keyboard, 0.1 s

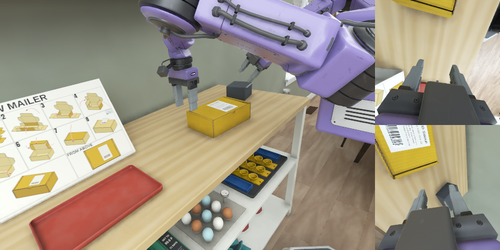R 238 235 954, -41 77 49, -50 -64 58, 50. L -29 251 685, 1 100 0, 67 0 -74, 59. Base. Camera 423, -4 43 90, 100 10 0

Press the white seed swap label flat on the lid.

esc
